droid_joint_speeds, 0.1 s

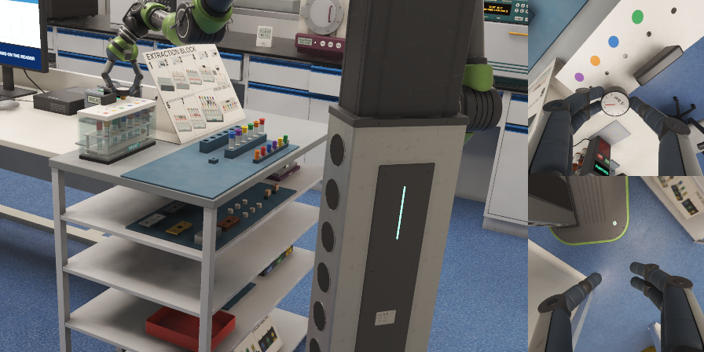R joints 1 -26 85 -1 -98 -1, 152 -223 713, 0 0 -100, 100 0 0, 39, tips 0 -29 145, 12 28 147, -12 28 147. L joints 13 46 49 -39 -85 -103, 702 440 1029, 0 0 -100, -1 100 0, 34, tips 0 26 146, 12 -25 147, -12 -25 147. Torso joints 758. Base. Camera -1176 649 1435, 89 -32 -33, -31 -95 7

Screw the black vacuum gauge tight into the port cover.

[0.00, 0.00, 0.00, 0.00, 0.00, 0.00, 0.69, 0.000, 0.000, 0.000, 0.000, 0.000, 0.000, 0.000, 0.000, 0.000, 0.12, -0.31, 0.55, 0.74, 0.72, -1.72, 0.86, 0.000, 0.000, 0.000, 0.000, 0.000, 0.000, 0.000, 0.000, 0.000, 0.000, 0.000, 0.000, 0.00]
